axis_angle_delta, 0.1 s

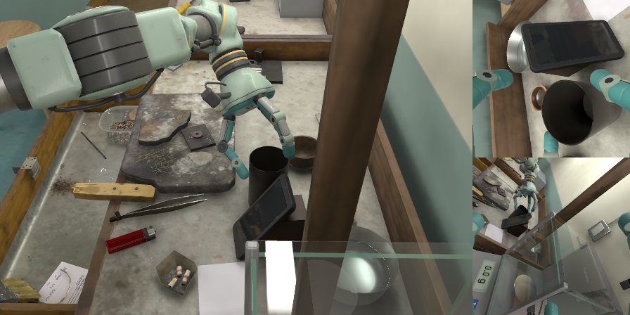R 484 -109 1139, 25 96 -14, 94 -20 29, 142, tips 0 -82 147, 71 41 147, -71 41 147. L 589 444 896, 42 -65 -64, -90 -21 -38, 90, tips 0 53 146, 46 -26 147, -46 -27 147. Camera 539 -103 1370, -1 75 -66, 100 2 0

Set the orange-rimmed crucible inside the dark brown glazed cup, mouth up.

right position: 0.0 0.0 0.0; rotation: 0.22 -0.97 -0.13 0.1
left position: 0.1 0.0 1.8; rotation: 0.54 0.48 0.69 0.7; gripper: 9.0; thumb: 0.0 0.0 0.0; index: 0.0 0.0 0.0; middle: 0.0 0.0 0.0
